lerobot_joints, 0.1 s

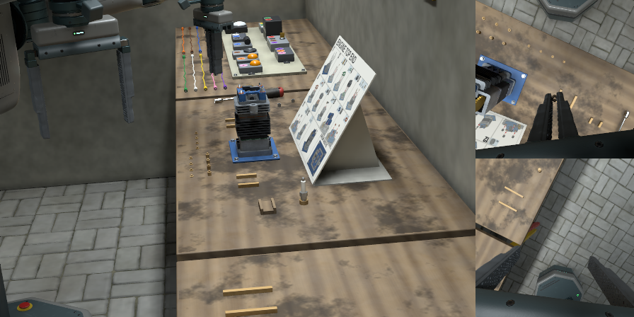R joints 116 35 -107 51 -72 102 -125, 732 -403 348, 0 0 -100, -64 -77 0, 128. L joints 95 77 -83 109 -85 101 95, 495 500 189, -1 0 -100, -88 47 1, 9. Torso joints 654. Base. Camera 1492 -1371 734, -42 83 -36, 90 43 -6
{"right_j1.pos": 116.5, "right_j2.pos": 35.1, "right_j3.pos": -106.6, "right_j4.pos": 51.5, "right_j5.pos": -72.4, "right_j6.pos": 102.5, "right_j7.pos": -124.8, "right_grip.pos": 100, "left_j1.pos": 94.7, "left_j2.pos": 77.1, "left_j3.pos": -82.7, "left_j4.pos": 109.1, "left_j5.pos": -84.9, "left_j6.pos": 101.0, "left_j7.pos": 94.8, "left_grip.pos": 7, "t1.pos": 654.3, "forward.pos": 0.0, "left.pos": 0.0, "turn_left.pos": 0.0}

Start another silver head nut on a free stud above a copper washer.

{"right_j1.pos": 116.6, "right_j2.pos": 35.1, "right_j3.pos": -106.6, "right_j4.pos": 51.4, "right_j5.pos": -72.4, "right_j6.pos": 102.6, "right_j7.pos": -124.8, "right_grip.pos": 100, "left_j1.pos": 96.3, "left_j2.pos": 66.8, "left_j3.pos": -82.5, "left_j4.pos": 102.8, "left_j5.pos": -84.5, "left_j6.pos": 101.9, "left_j7.pos": 129.0, "left_grip.pos": 0, "t1.pos": 653.9, "forward.pos": 0.1, "left.pos": 0.0, "turn_left.pos": 0.0}
